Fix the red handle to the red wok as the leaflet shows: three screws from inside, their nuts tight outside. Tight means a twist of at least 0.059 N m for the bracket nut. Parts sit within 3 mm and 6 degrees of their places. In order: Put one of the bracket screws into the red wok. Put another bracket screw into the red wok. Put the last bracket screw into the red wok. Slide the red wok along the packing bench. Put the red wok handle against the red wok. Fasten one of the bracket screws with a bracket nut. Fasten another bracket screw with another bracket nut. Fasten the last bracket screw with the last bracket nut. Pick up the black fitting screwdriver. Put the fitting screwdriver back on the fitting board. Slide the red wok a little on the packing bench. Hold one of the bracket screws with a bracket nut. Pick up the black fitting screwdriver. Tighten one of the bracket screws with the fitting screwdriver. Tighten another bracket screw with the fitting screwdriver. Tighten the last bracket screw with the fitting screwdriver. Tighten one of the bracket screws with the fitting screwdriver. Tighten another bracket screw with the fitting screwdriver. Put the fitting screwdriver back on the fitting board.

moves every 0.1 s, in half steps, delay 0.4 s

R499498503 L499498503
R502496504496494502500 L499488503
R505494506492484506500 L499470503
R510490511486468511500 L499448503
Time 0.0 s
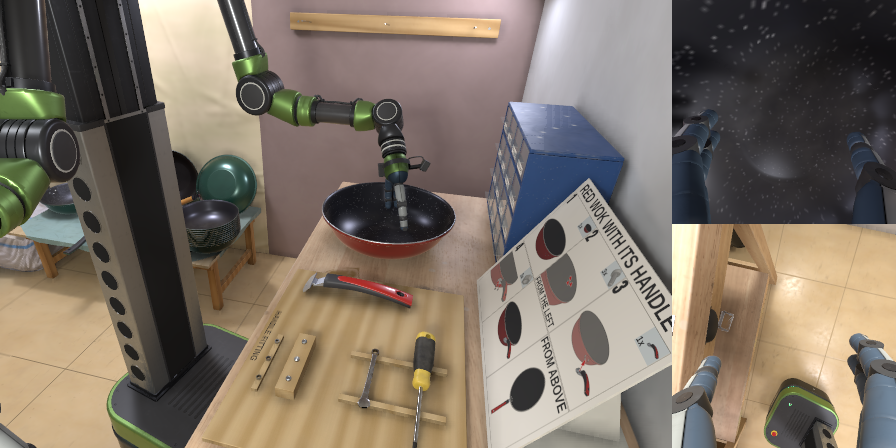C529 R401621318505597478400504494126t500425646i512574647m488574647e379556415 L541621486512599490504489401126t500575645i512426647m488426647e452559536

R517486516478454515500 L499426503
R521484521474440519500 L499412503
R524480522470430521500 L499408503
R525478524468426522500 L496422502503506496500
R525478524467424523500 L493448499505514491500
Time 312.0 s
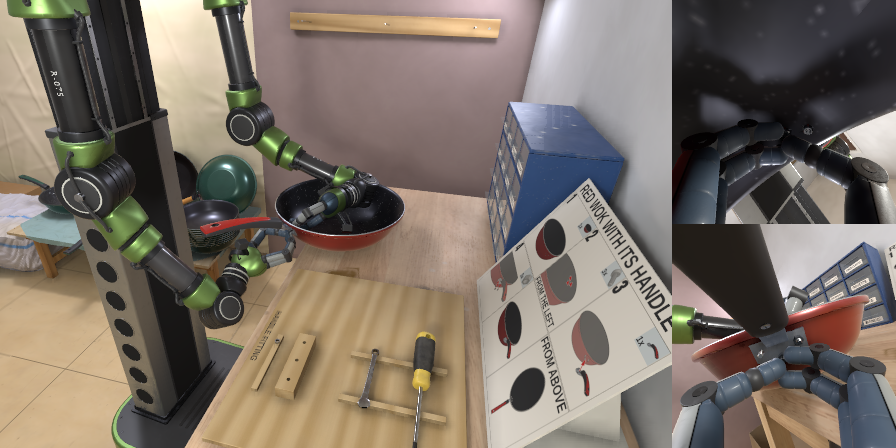C529 R475625466580466549558524422000t500493630i512509631m488501628e392577428 L475622468417535456510432427000t500507628i512491631m488497628e445577528

L498500501
hold
hold
hold
L498500501500500500500
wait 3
L497500499500500500500t500495497i500507497
L497502499500498500500t500498499i500503499m500501500
L499502498t500501500i500499500m500499500
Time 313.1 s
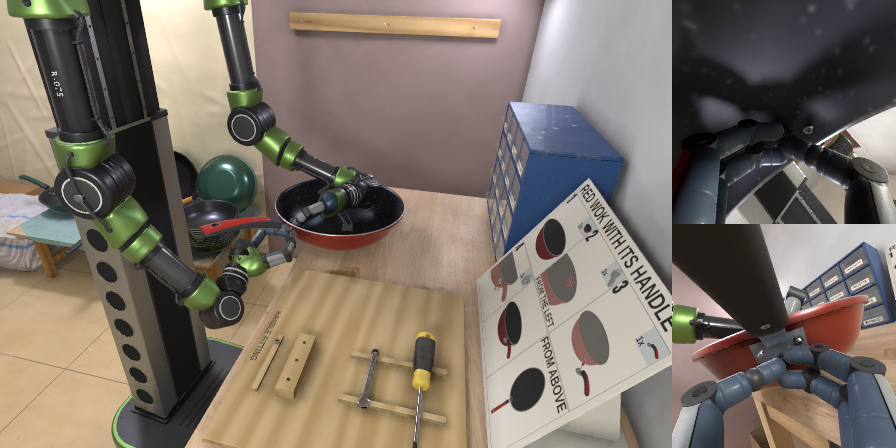C529 R475625466580466549558524422000t500493630i512509631m488501628e392577428 L475622468417535456508430429000t500507628i512491631m488497628e446577528

L499500498504498503500t500502500i500498500m500498500
L500500500514492511500t500504500i500496500m500496500
L502498499530482521500t500504500i500495500m500496500
L501496502553470537500
L501494502570460548500
L500494500582454556500t500501500i500501500m500497501
L501496497587450560500t500502501m500496502
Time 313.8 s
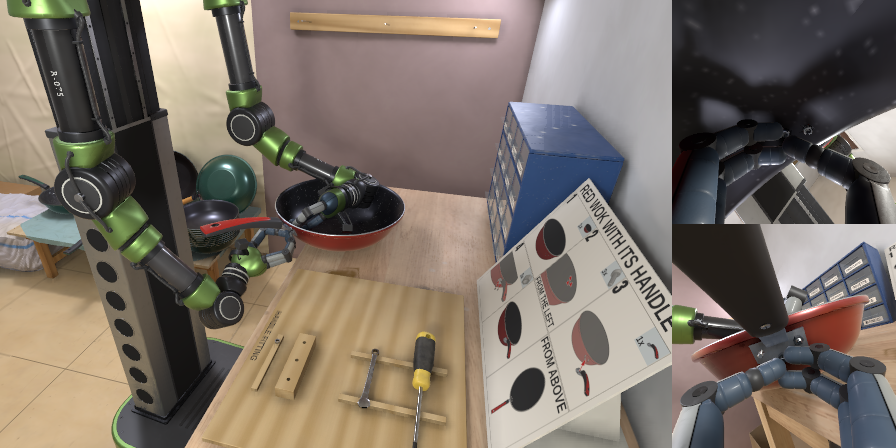C529 R475625466580466549558524422000t500493630i512509631m488501628e392577428 L476622468418535455511432427000t500508628i512490631m488495628e445577528

L503498496588450562500
L502498495588448562500
L502498495589448561500
L502500495589450561500
L503500496589450561500
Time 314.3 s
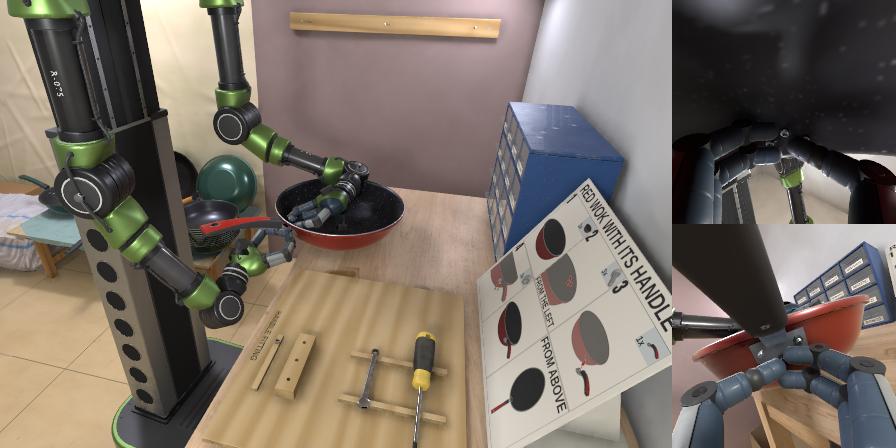C529 R475625467580466549558524422000t500493630i512509631m488501628e392577428 L476621468419531451542473413005t500511628i512487631m488492629e435577532

L504502498591450560500
L504502498591450560500
L504502498593450559500
L504502498593450559500
L502504499590450559500
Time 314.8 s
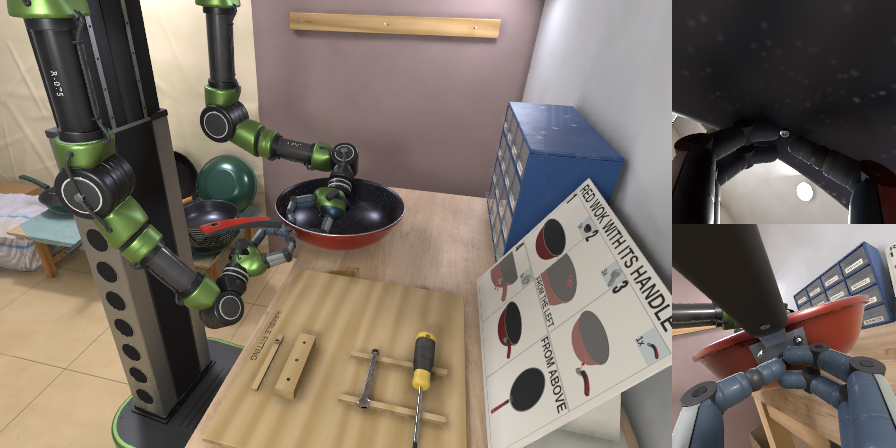C529 R475625467580466549558524422000t500493630i512509631m488501628e392577428 L477621467424530442564547440008t500513629i512488631m488489630e427577534

L499504498584454555500
L499504498574460548500
L499504498552474535500
hold
L498500501
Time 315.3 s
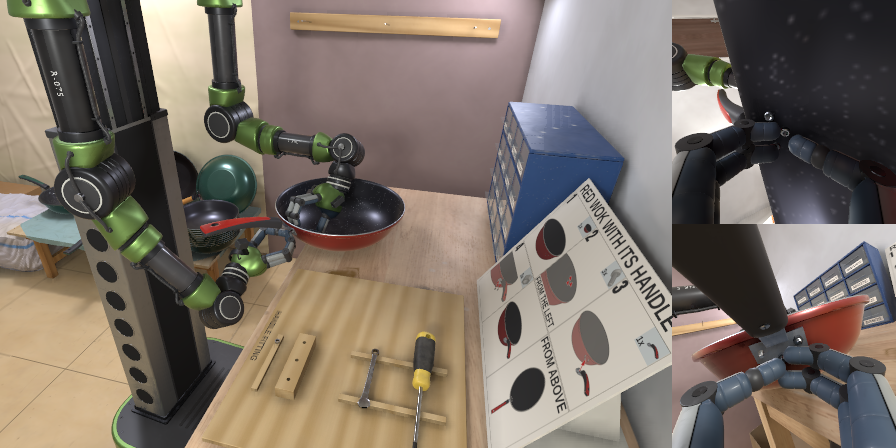C529 R475625467580466549558524422000t500493630i512509631m488501628e392577428 L477622466430538439543590506007t500513629i512488630m488489630e431577534

hold
hold
hold
hold
hold
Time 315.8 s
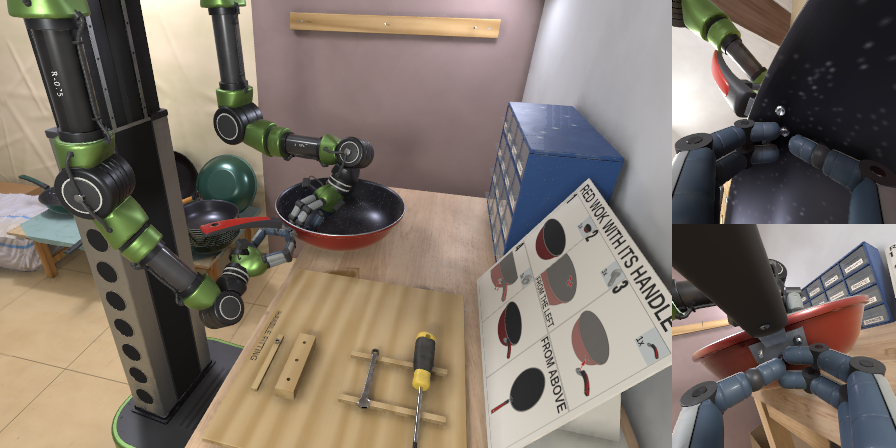C529 R475625467580466549558524422000t500493630i512508631m488501628e392577428 L478623466433544441513586549007t500513629i512488631m488489630e437577531

hold
hold
L496500500t500499500i500502500m500501500
Lt500498499i500501499
Lt500497500i500503500m500503500
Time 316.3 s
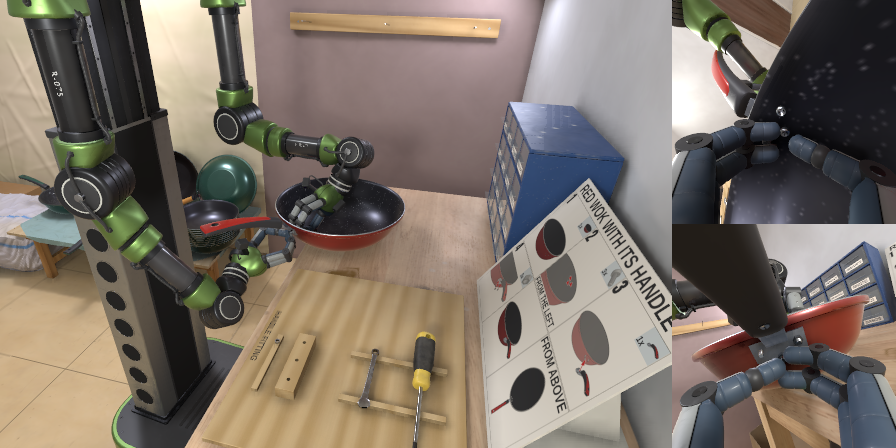C529 R475625467580466549558524422000t500493630i512508631m488501628e392577428 L478623466432544441512586549007t500513629i512488631m488489630e437577531

L496500500t500496500i500505500m500504500
Rt500506497i500488492 Lt500496501m500504501
L496500500499500498500t500496501i500500501m500504501
L498500501493504495500t500499500i500502499m500499500
L498500501486508489500t500497497i500504497m500501498
L497498499473514482500t500496496i500506497m500502498
L496498500464518475500m500503498
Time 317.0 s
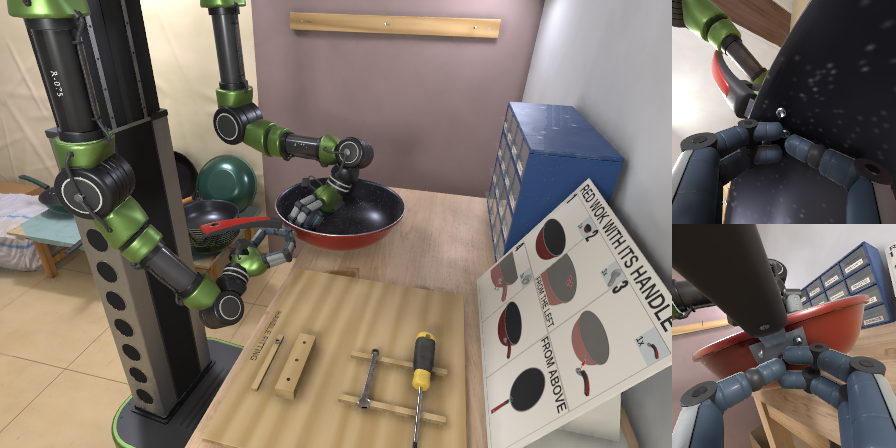C529 R475625467580466549558524422000t500493630i512508631m488501628e392577428 L477623466432544441513586549000t500509629i512491631m488492630e437577531

L496498500451526468500t500495497i500507496m500504498
L496496500442530462500i500508496
L496496500434536454500t500494497
L496496500427538451500t500494496m500502499
L496496500426538447500
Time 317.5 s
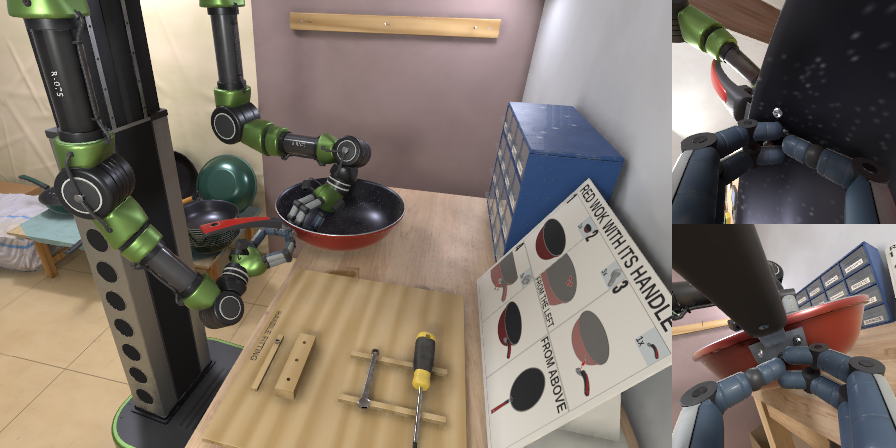C529 R475625467580466549558524422000t500492630i512508631m488501628e392577428 L477623466432542440523590537000t500507628i512491631m488495629e435577532

L495498503424538448500
L495500504423540446500
L495500504423540446500t500495497i500508496
L496502502423540446500
L496502502421540447500m500503499
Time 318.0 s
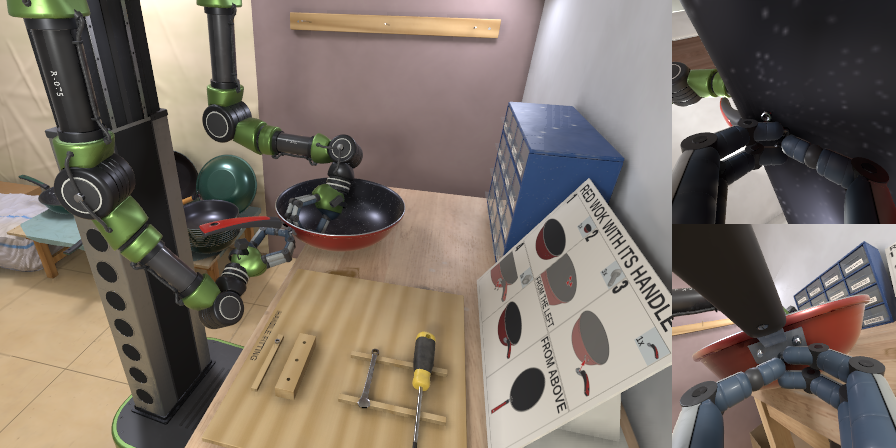C529 R475625467580466550558524423000t500492630i512508631m488501628e392577428 L477622466429535439553584487000t500506628i512491631m488497628e428577535

L498502501421540447500
L498502501421540447500
L498500501423540446500
L498502501423540446500
L498502501423542446500
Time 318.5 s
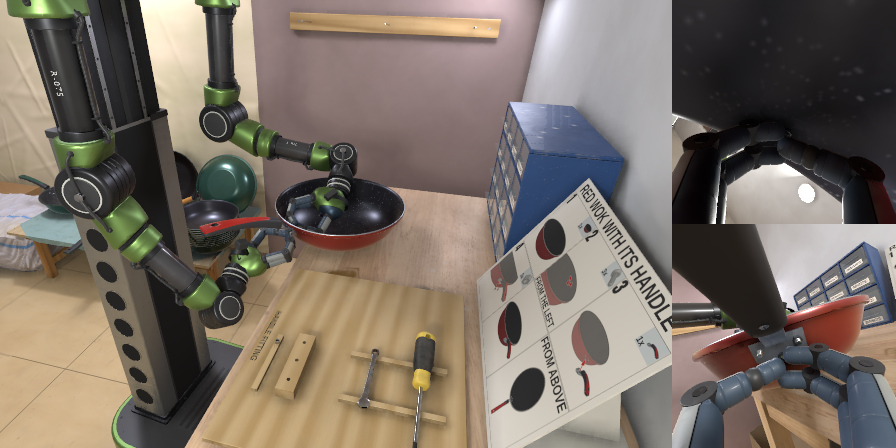C529 R475625467580466549558524422000t500493630i512508631m488501628e392577428 L476621467423531444564540435000t500503626i512492631m488496628e427577534

L498502501424542448500i500508496
L498500501428540452500
L500500500435534458500
L499500498446530466500
L499500498456524473500
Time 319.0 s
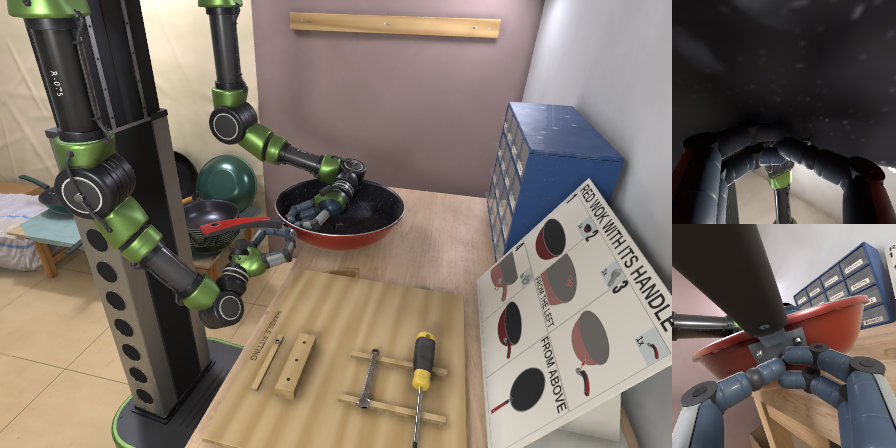C529 R475625466580466549558524422000t500493630i512508631m488501628e392577428 L475622467419532450545477414000t500503626i512493630m488496628e435577532

L497498499472516483500
hold
L497498499494504496500
hold
hold
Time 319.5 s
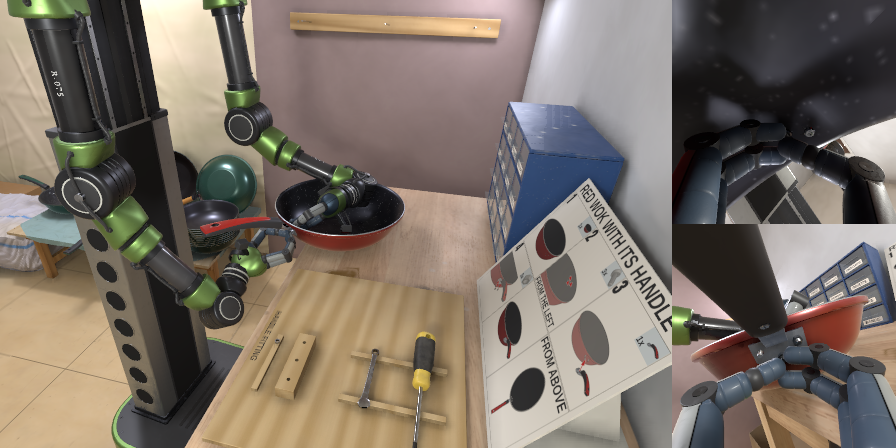C529 R475625466580466549558524422000t500493630i512509631m488501628e392577428 L475622468418535455513434426000t500503626i512493630m488496628e445577529

hold
L498498501500500500500
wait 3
L497498499t500497499i500506497
L496498497t500501501i500502498m500499501
Lt500507503i500497500m500494502
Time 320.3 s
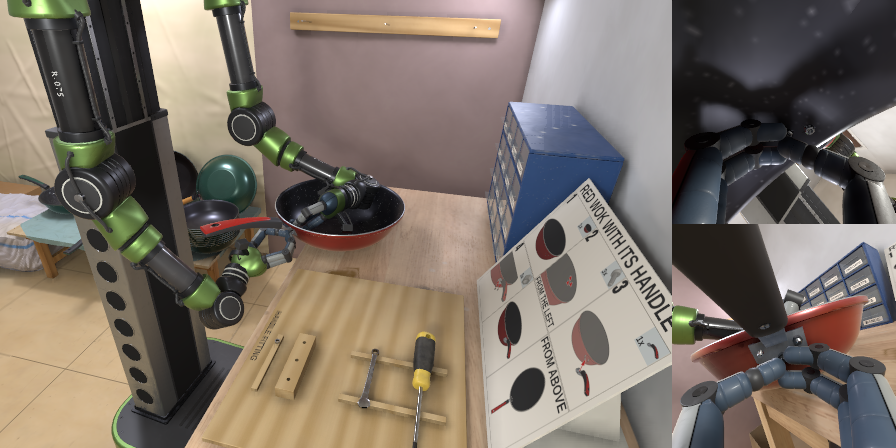C529 R475625466580466549558524422000t500493630i512509631m488501628e392577428 L475622468418535455507429430000t500503626i512493630m488496628e446577528

L498496496501498502500t500510503i500495500m500492502
L499496498513492509500t500509503i500495500
L500496500530482521500t500509503
L498496501553470537500t500505502
L500494500571460550500t500501500
L502496499581454558500
L503498496588450562500t500499500
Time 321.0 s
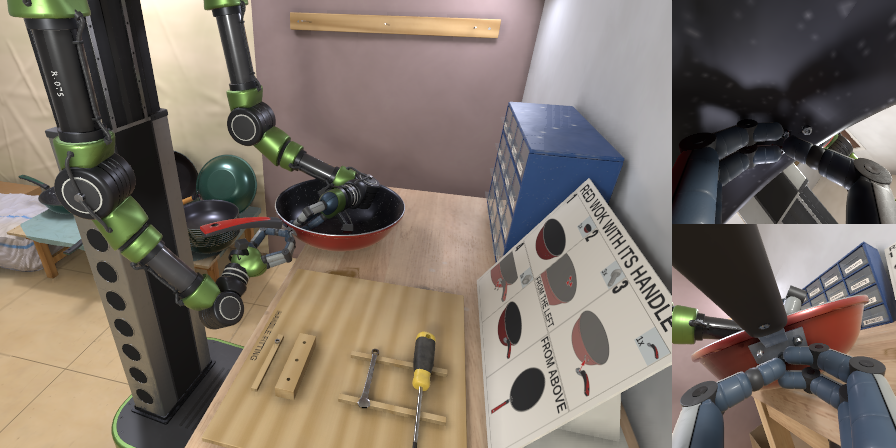C529 R475625466580466549558524422000t500493630i512508631m488501628e392577428 L476622468418535454509430429003t500510628i512490630m488490630e446577528

L503498496589448564500
L503498496590448563500
L503498496590448563500
L503498496590448563500
L503500496590448563500
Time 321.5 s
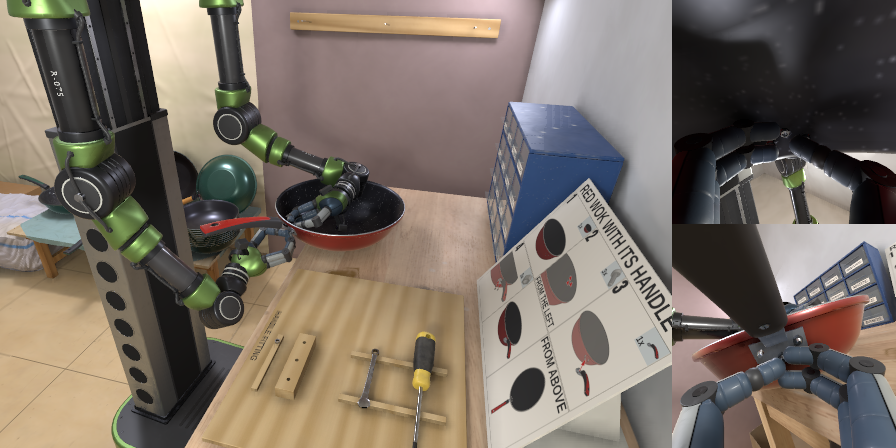C529 R475625467580466549558524423000t500493630i512508631m488501628e392577428 L476621468419531449546478414009t500514629i512488630m488488630e435577532

L503500496592448562500
L503502496592448562500
L503502496592450562500
L504504498592450562500
L502504499591450560500i500499501
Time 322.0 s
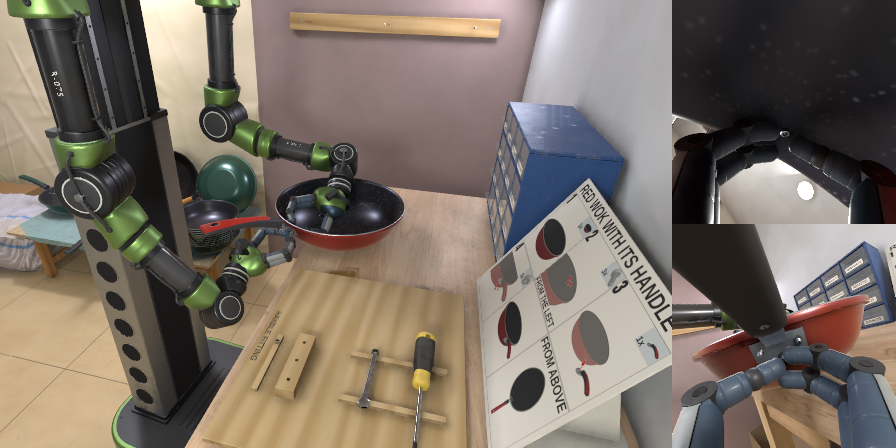C529 R475625467580466549558524423000t500493630i512508631m488501628e392577428 L477621467425531441565552445008t500513630i512488630m488488630e426577534

L502504499585454557500
L499504498575460550500
L499502498552472535500
hold
hold
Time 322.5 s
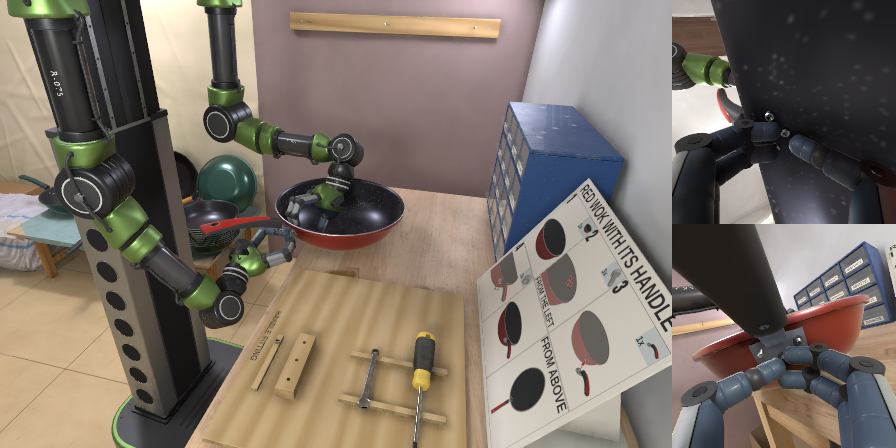C529 R475625467580466549558524422000t500493630i512508631m488501628e392577428 L477622466431537438543590506008t500513630i512488630m488488630e430577534

hold
hold
hold
hold
hold
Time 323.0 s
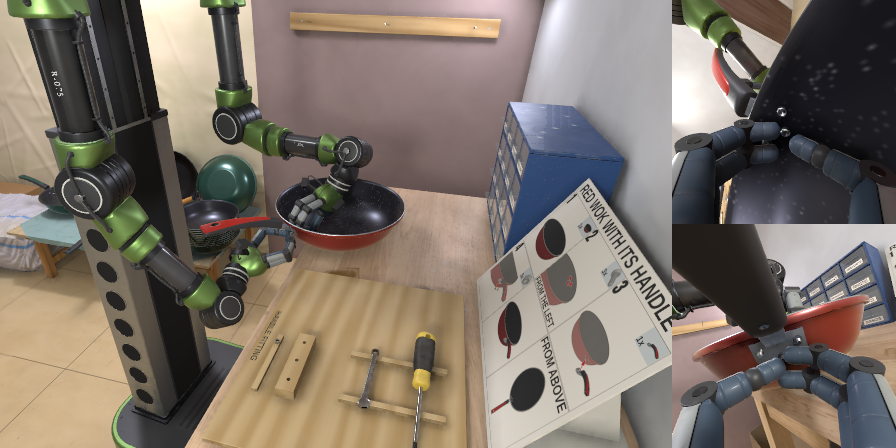C529 R475625467580466549558524422000t500493630i512508631m488501628e392577428 L478623466434544439512586550008t500513630i512488631m488488630e436577531

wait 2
L496500500t500499499i500501500
L496502500t500496498i500502499m500502499
Lt500494497i500504498m500504498
Lt500492496i500506497m500506498
Lm500505498
Lt500496498i500505498m500504499
Lt500498500i500504499m500501500
Lt500500501i500503500m500499502
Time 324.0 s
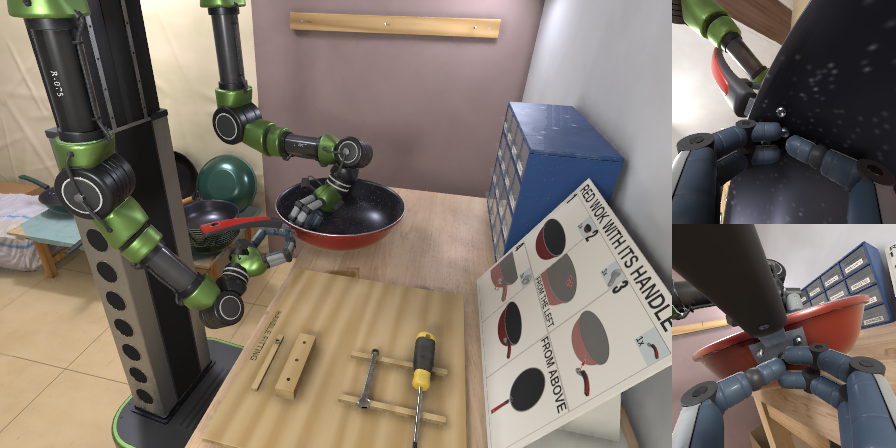C529 R475625467580466549558524422000t500493630i512508631m488501628e392577428 L477623466434544440512586550002t500509627i512490630m488491629e436577531

hold
Lt500499500i500504499m500499501
Ri500489493 Lt500498499m500501499
Li500504498
Lt500497498i500505498m500502499
Lt500498499i500504498m500501500
L496500502494504496500
L496498500487508491500t500499500m500499501
L496498500476514483500t500498499
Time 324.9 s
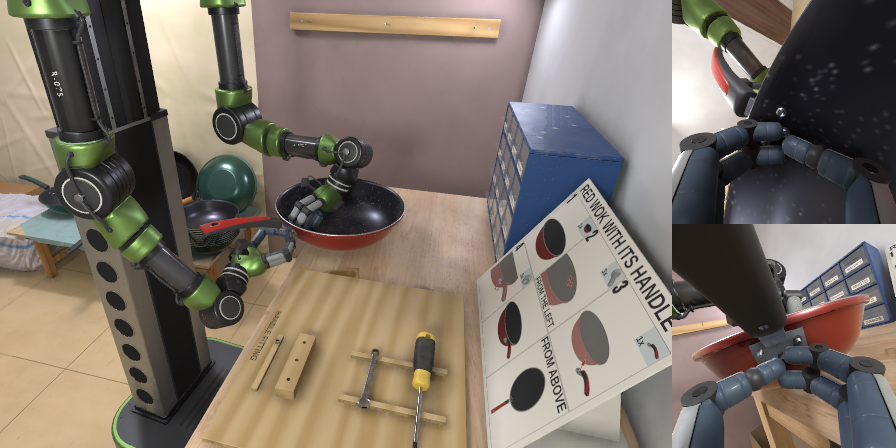C529 R475625467580466549558524422000t500493630i512508631m488501628e392577428 L477623466434544440512586550000t500507628i512491630m488495629e436577531

L496498500465520474500i500505498m500501500
L496498500453526467500t500496498m500501499
L496496500443530461500t500496497i500506497m500502498
L496496500434534454500t500495496i500507496m500502498
L496496500427538451500m500502499
L496496502424540448500t500494497
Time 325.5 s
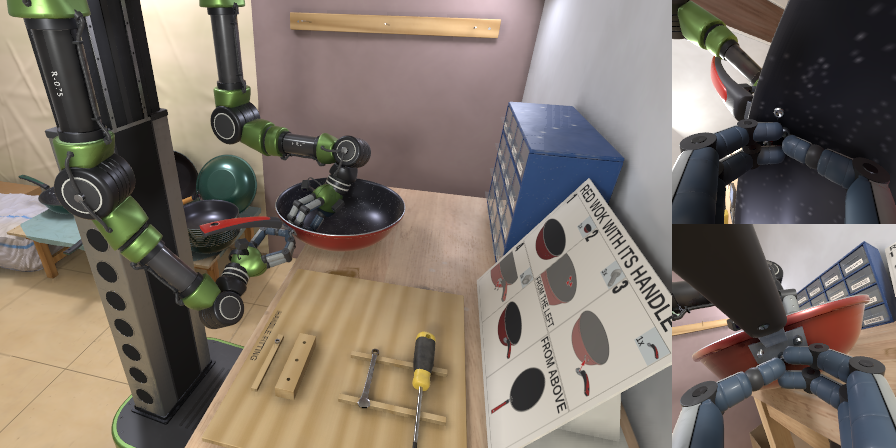C529 R475625467580466549558524422000t500492630i512508631m488501628e392577428 L477623466433543439522590539000t500507628i512491630m488495629e434577532

L495498503423540446500m500502500
L495500504423538446500
L495500504423538446500i500508497
L495502504422538444500
L496502502422540444500m500503499
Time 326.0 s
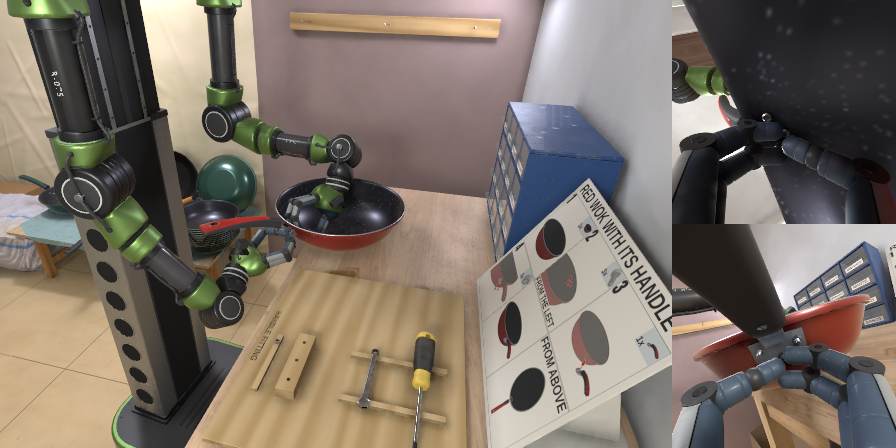C529 R475625467580466550558524423000t500492630i512508631m488501628e392577428 L477622466429535439552585489000t500507627i512491630m488496628e428577535

L496502502422540444500t500497498
L498500501423540446500
L498500501423540446500t500497499i500507497
L498500501423540446500
L498500501423540446500
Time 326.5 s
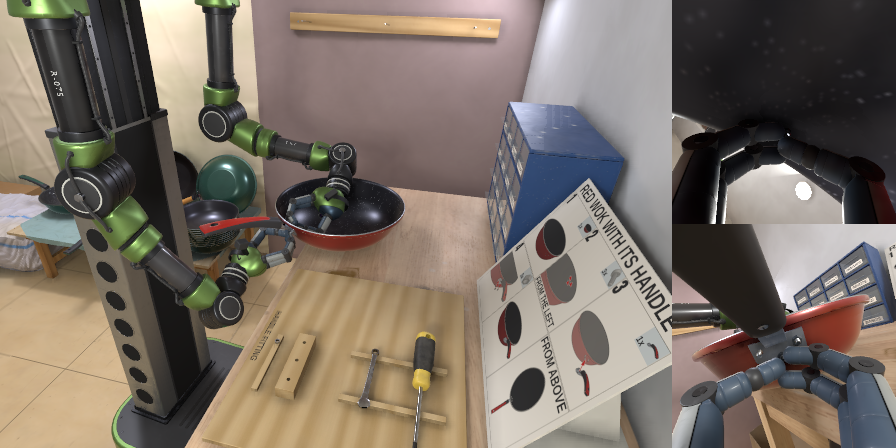C529 R475625467580466549558524422000t500492630i512508631m488501628e392577428 L476621467424530442565541436000t500503626i512492631m488496628e426577534

L497500499423542446500i500507496
L497500499429540450500
L497500499434536454500t500496498m500504499
L497500499444530463500
L497500499455524471500
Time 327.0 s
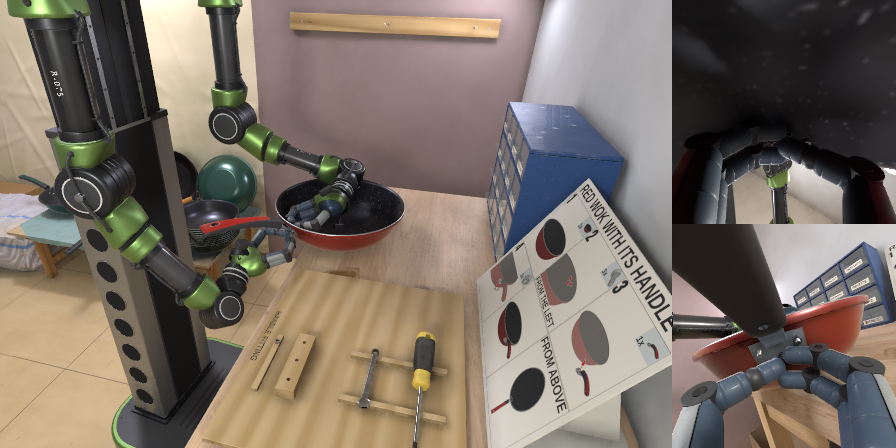C529 R475625466580466549558524422000t500492630i512508631m488501628e392577428 L475622467420531448550485415000t500503626i512493631m488496629e434577532

L497500499471516481500m500504498
hold
L496498497i500507497
hold
hold
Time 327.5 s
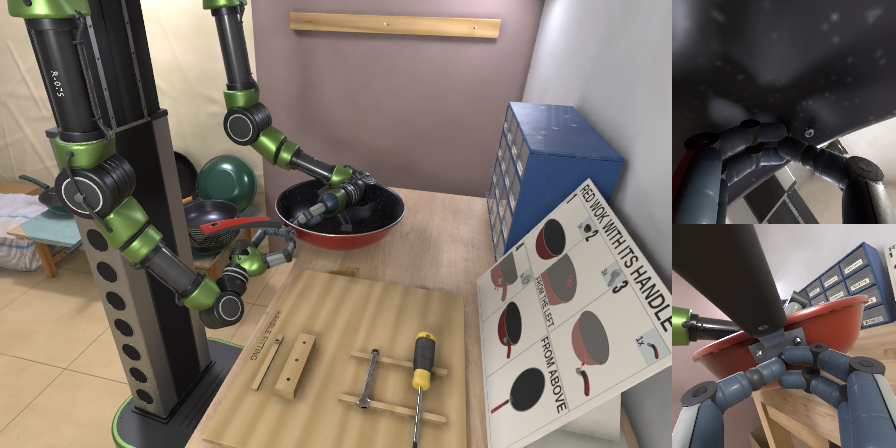C529 R475625466580466549558524422000t500493630i512508631m488501628e392577428 L475622468418535454514434426000t500503627i512493631m488497629e444577529

R498498501 L498500501500500500500
hold
Li500507496
L497498499t500496498i500507496
L498500501
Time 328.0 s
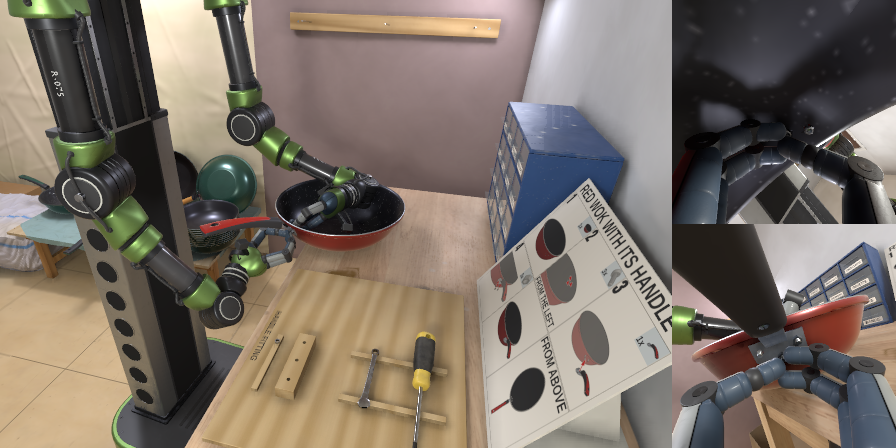C529 R475625466580466549558524422000t500493630i512508631m488501628e392577428 L476622468418535455508429430000t500503627i512493631m488497629e446577528

hold
hold
hold
L497498499
R498500501t500504498i500494497m500499500 Lt500497498i500505497m500503499
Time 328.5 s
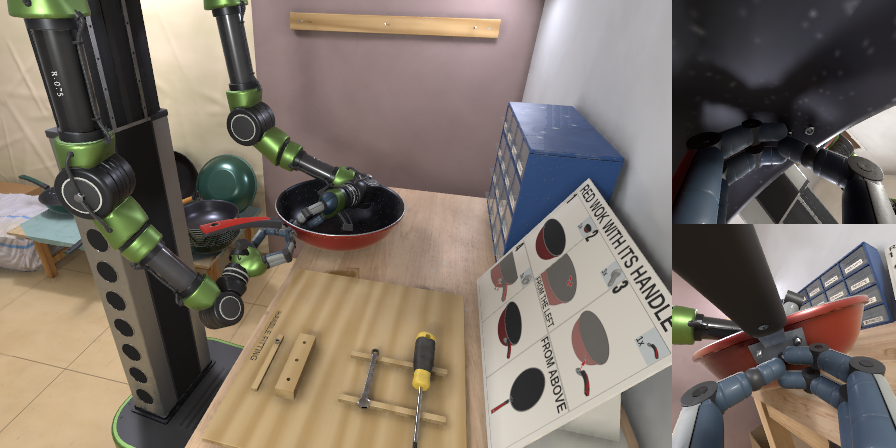C529 R475625466580466549558524422000t500493630i512508631m488501628e392577428 L476622468418536455508429430000t500503627i512494631m488497629e446577528

Rt500501500i500499500m500499500 L496496495t500503500i500500498m500498500
R496500502t500498500i500501500m500501500 L496496495497502499500t500510502i500495500m500492502
Rt500497500i500503500m500503500 Lt500512503i500493500m500490502
Rt500495500i500504500m500505500 L497498499501500502500t500511503i500493500
Rt500495500i500505500m500508501 L501498502506496504500t500509503m500495500
R496500500i500502499m500507501 L504494505516490510500t500503501i500498500
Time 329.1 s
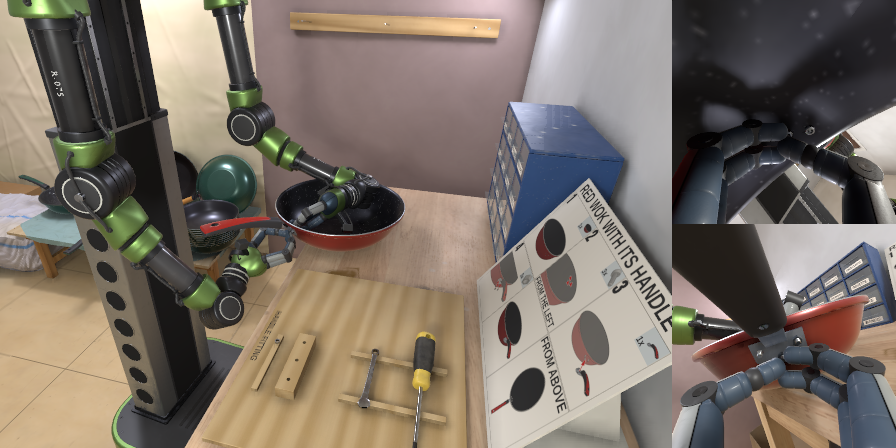C529 R475625466580466549558524423000t500493630i512508631m488501629e392577428 L476622468418535455508429430000t500504627i512494630m488496629e446577528

R489504496m500506501 L508492507529484519500t500499500m500500499
R485508492m500504501 L510490506540478527500
R479512488i500499500 L510490506545474534500
R477514484t500500499 L510490506548472535500
R473518482 L510488506548472535500
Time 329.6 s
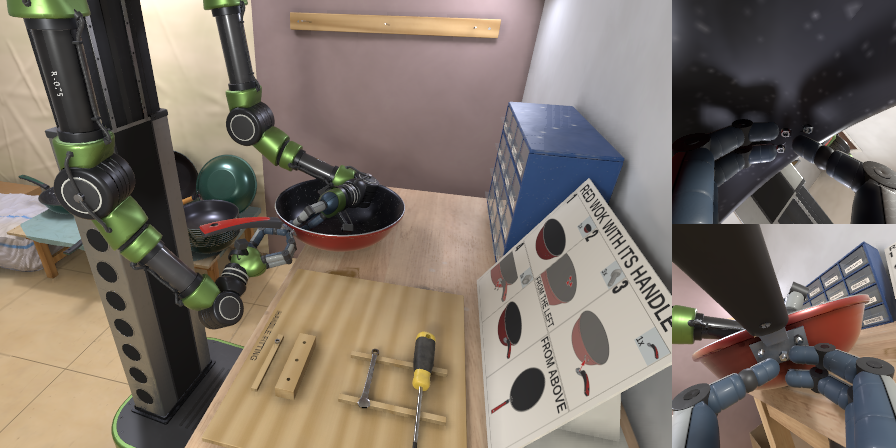C529 R475625466580466549558524422007t500487630i512513631m488509629e392577428 L476622468418535454512432427013t500516630i512487630m488486631e445577529

R474518484 L510486506550472534500
R481512489 L510486506550472534500
L509486505550472534500
L509488505548470535500
L509488505542474531500
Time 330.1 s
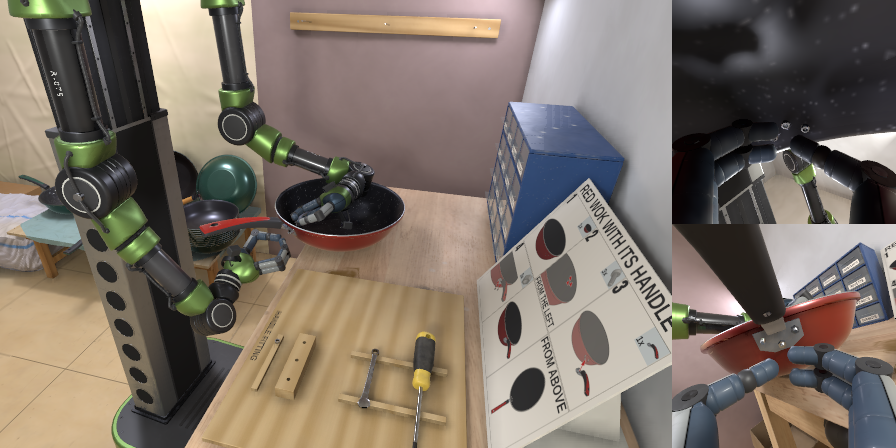C529 R471628464580466549558524422008t500487629i512512631m488512630e392577429 L478620469419531450538464415010t500514629i512487630m488487630e439577531

hold
L501494502513492509500
L498498501
hold
hold
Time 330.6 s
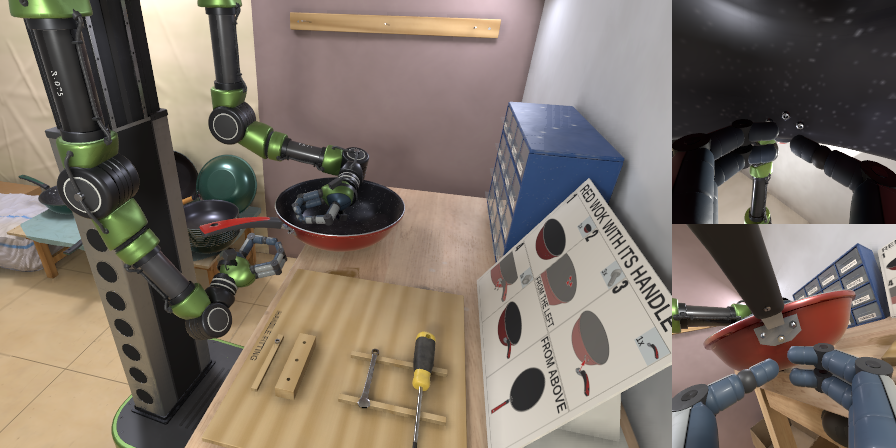C529 R469629463580466549558524422008t500487629i512512631m488512630e393577429 L481617470422530445558503419010t500514629i512487630m488487630e433577532

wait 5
R488506499489502496500t500496500i500504500m500504500 L496500500512496507500
R478514500477504493500 L494500501525492515500
R466524503460506486500 L491502500534488519500
R459532507448504480500 L489500501537486522500
R460536510437500475500 L491500500539484521500
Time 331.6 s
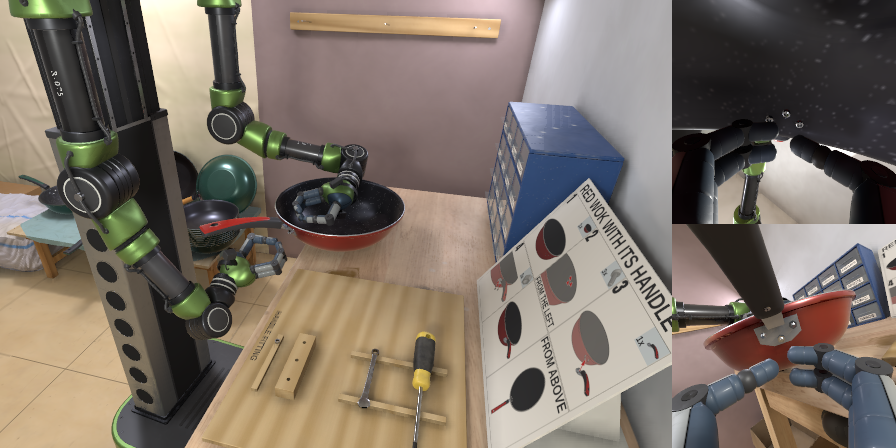C529 R469629463580466549558524422008t500486629i512512631m488512630e393577429 L481617470422530444560508420010t500514629i512487630m488487630e432577532

R465538510431494471500 L493500499539484521500
R473536509428488466500 L493502499539486521500
R478534506429482463500 L494502501539486521500
R484530499431474462500 L494502501539486521500
R488528493432470464500 L493502499539486521500
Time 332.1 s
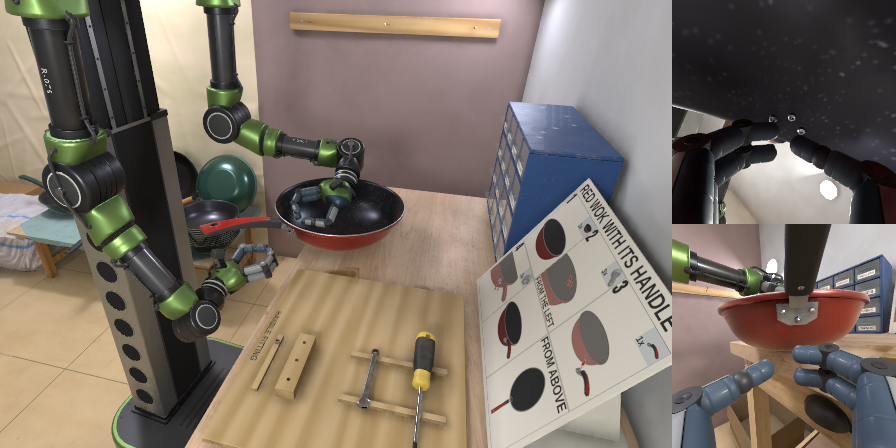C529 R463634463578472556557497418016t500483629i512516631m488516630e386576432 L480617470423532445563531429010t500514629i512487630m488487630e429577533

R490524485434464465500 L493502499539484521500
R492518479436460464500 L493500499539484521500
R491512473439456465500 L492500502540486523500
R490508465440454467500 L494500501538486524500
R490502456440452471500 L493502499537486522500
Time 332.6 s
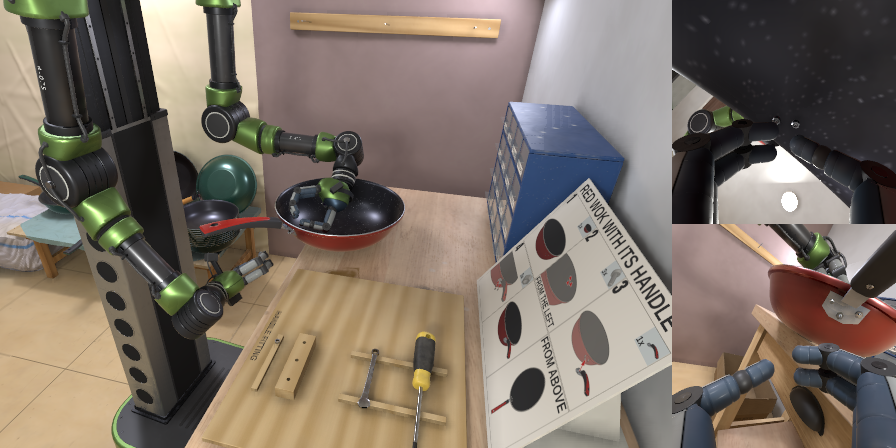C529 R458642465562488578559442444016t500483629i512516631m488516630e380575436 L478618470423535446562561450010t500514629i512487630m488487630e428577534

R489496450440452473500 L493502499539486521500
R489486441439450474500 L491502500539486521500
R486478434438450477500 L491500500539486521500
R485468423435452480500 L493500499539486521500
R485458414432454484500 L493500499539486521500
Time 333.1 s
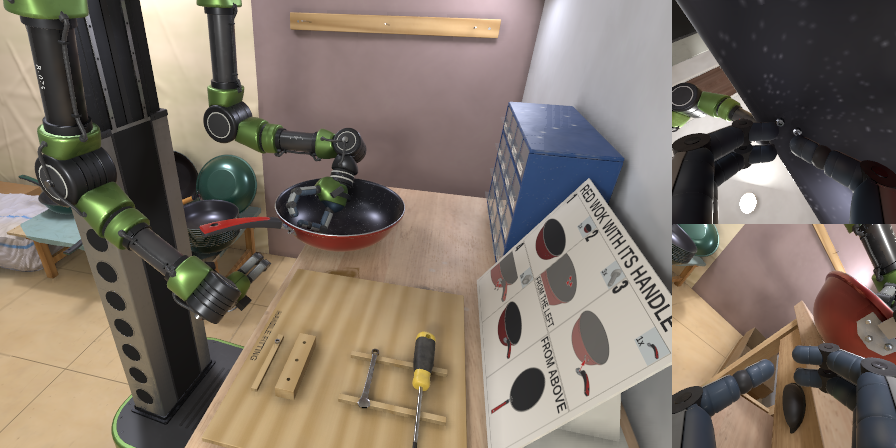C529 R456645458534515593552415494016t500483629i512516631m488516630e380575436 L477618470423537448555580476010t500514629i512487630m488487630e430577534

R487446404430458487500 L494502501540486523500
R488436397428462488500 L494502501540486523500
R490428387426468489500 L494502501540486523500
R495424380424472490500 L491502500536486520500
R508426374422476491500 L494500501527490514500
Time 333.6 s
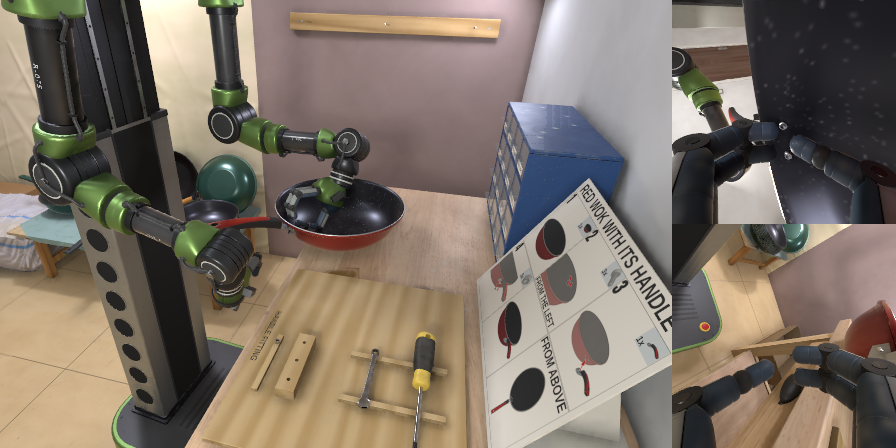C529 R453640443508553585532418548016t500483629i512516631m488516630e377574437 L476619470422539451543590505010t500514629i512487630m488487630e433577533

R524434371422478491500
R546452369425478492500
R567468372431478491500
R582486385438478492500
R590498401448478494500
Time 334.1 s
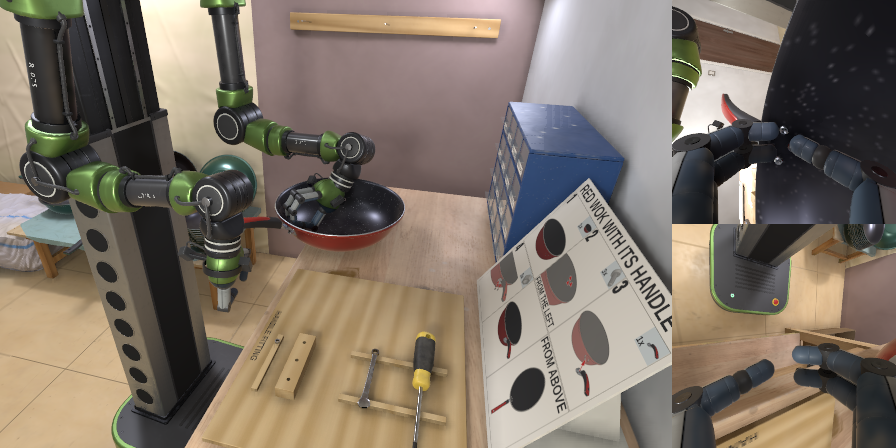C529 R451628421499585552514449585016t500483629i512516631m488516630e374574437 L475619470421540453529591529010t500514629i512487630m488487630e437577531

R582506425460478495500
R567508446470482497500
R543506468
R523504487490494498500
R507502497
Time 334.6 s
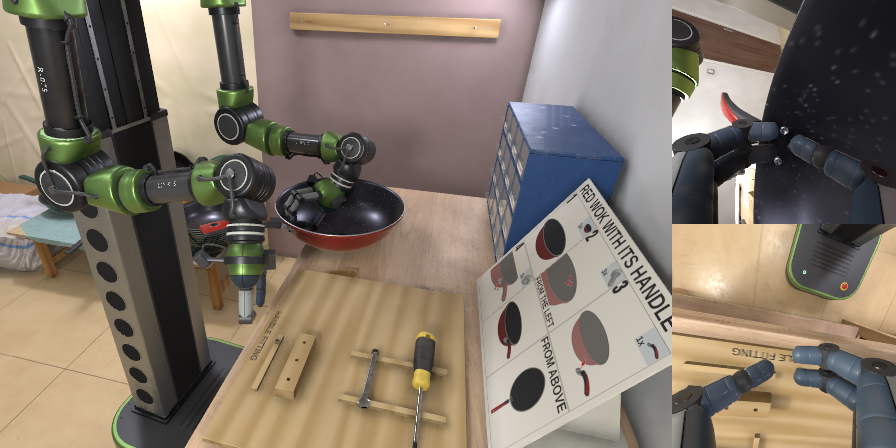C529 R466623393500600505496495600016t500483629i512516631m488516630e382576433 L475619470421540454528591532010t500514629i512487630m488487630e438577531

hold
hold
hold
L494502496502498504500i500501500m500501500
L490504494504496505500
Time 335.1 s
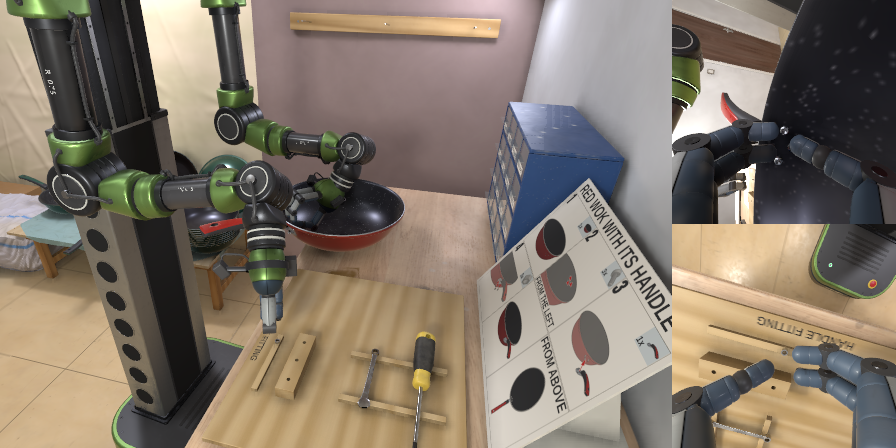C529 R473624387501600494489506599016t500483629i512516631m488516630e388577430 L475619470421540454528591532010t500514629i512487630m488487630e437577531

L488504493
L488504494
hold
L494502496
hold
Lt500499500
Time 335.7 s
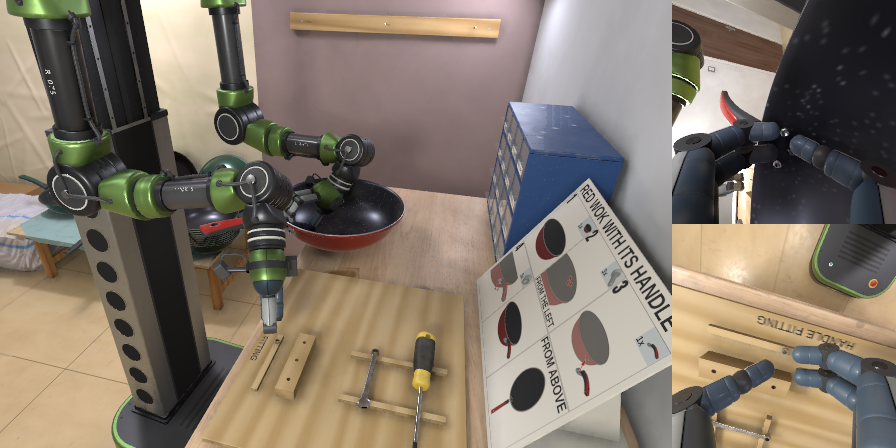C529 R473624387501600494489506599016t500483629i512516631m488516630e388577430 L474620469421540453525591534010t500514629i512488630m488487630e437577531

Lt500497499i500502499m500502499
Lt500494497i500504498m500504498
L496500500t500493496i500506497m500506497
Lt500494497i500505498m500505498
Li500504499m500504499
